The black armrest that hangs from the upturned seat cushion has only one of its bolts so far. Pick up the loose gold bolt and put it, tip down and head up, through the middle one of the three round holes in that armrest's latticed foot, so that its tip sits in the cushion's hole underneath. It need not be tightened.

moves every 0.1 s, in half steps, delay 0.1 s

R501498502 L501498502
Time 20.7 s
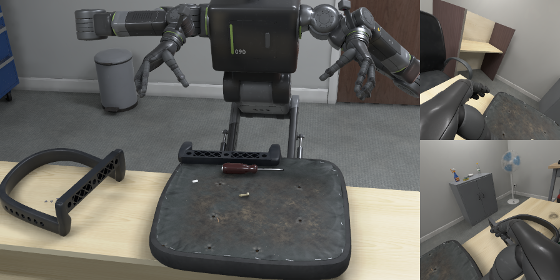C530 R460640572525567430407495463096t515488623i521606624m504606625r487607622l472604602e401618646 L574636556432556452444504583096t515512623i521394624m504394625r487393622l472396602e647663621

Lm500502500
Li498500500m500519499r500511501l500502501
Li496500500m500544485r500542494l502524507
Li495500500m502556462r502564467l506554496
Lm502542456r503552448l507562468
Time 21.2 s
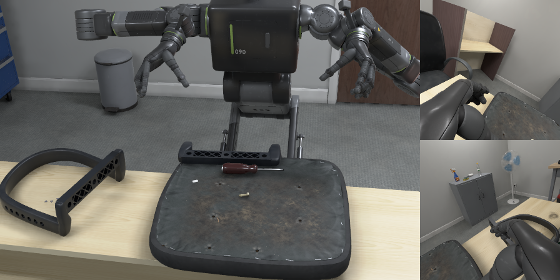C530 R461640572525567430407495463096t515488623i521606624m504606625r487607622l472604602e402618646 L574636556432556452444504583081t515512623i518394624m504438610r488436615l474422609e647663621

Li498500500m502519468r502525456l504539454
Ll502512462
Lm500501493
Li499501500m500500495r500499495l501500494
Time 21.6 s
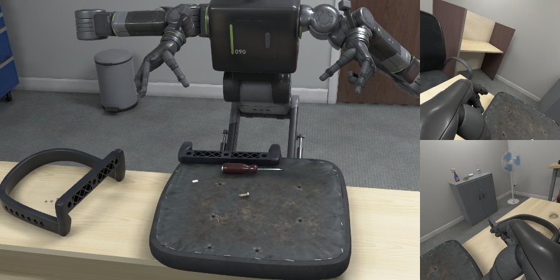C530 R461640572525567430407495463096t515488623i521606624m504606625r487607622l472604602e402618646 L574636556432556452444504583071t515512623i516395624m506457579r490461571l478461563e647663621

L486504494501504496500t500494501i499506501l500500498
L466514481503508489500t500489501i500511501
R499498502 L440528463507516479500t500488501i500514498
L420538450509520473500t500489499i500513493
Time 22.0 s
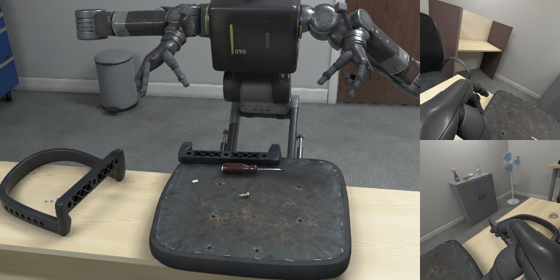C530 R461640572525567430407495463096t515488623i521606624m504606625r487607622l472604602e402618646 L568639552434561456448506586056t515502624i515407625m506456574r490460567l478461560e643663615

L407546443512524468500t500489494i500513486
L405550441511524466500t500487486i501512485
L407556441511524466500t500489484i501511490
L407560443512524468500t501491488i502510496
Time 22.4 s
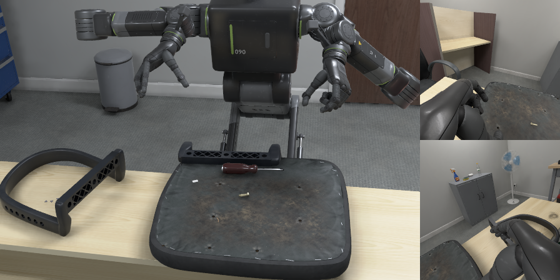C530 R460640572525567430407495463096t515488623i521606624m504606625r487607622l472604602e402618646 L553648543442576470462508592034t516488616i516422610m506456574r490460567l478461560e632663603

L410564444512524468500t501490494i501509499
L410568444512524468500t501490498i501505500
L412572444510524468500t501491499i500503499
L414576445510522470500t500498499i501504498m500500499r500500498l501500499
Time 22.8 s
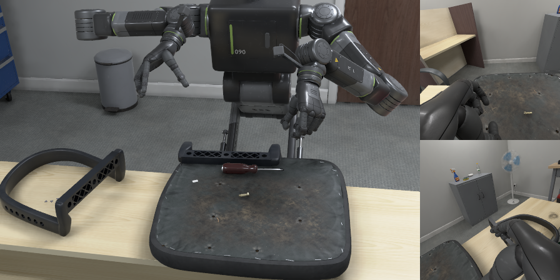C530 R460640572525567430407495463096t515488623i521606624m504606625r487607622l472604602e401618646 L534663531458590486482507598016t517476607i517431608m506456574r490460567l478461560e611662591

L417578446511522472500t500504500i500503500m501500500r500500499l501500500
L417578448511520472500t500499500m500500501
L424572453508518475500m500500501
L437560461507516479500
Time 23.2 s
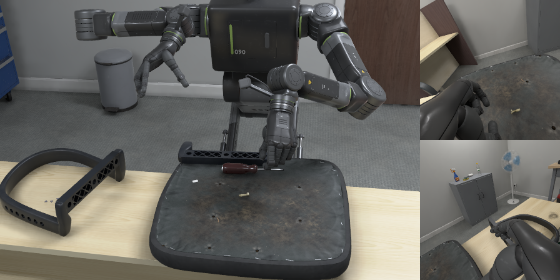C530 R460640572525567430407495463096t515488623i521606624m504606625r487607622l472604602e401618646 L518678522475597497496502600014t517475607i517434608m506457574r490460566l479461559e594661585

L460540476504510486500t500498499i500503499m500500499
L482518488t501493497i502509496m500500497r500500498l500500498
Lt500498499i500502499m500500499r500501500l499500500
Lt500500501i499497501m500500501r500500501l500500501
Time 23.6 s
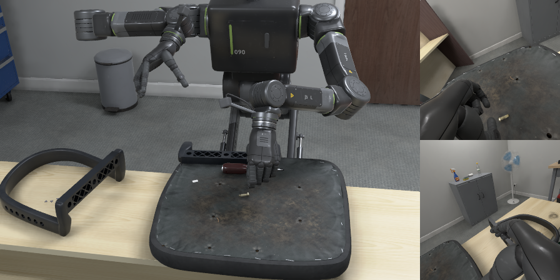C530 R460640572525567430407495463096t515488623i521606624m504606625r487607622l472604602e401618646 L513683518482598500501500600007t517470605i518439606m506457573r490460565l479461559e587659584

Lr500500501l500500501
hold
Li500499500
hold
L503496503
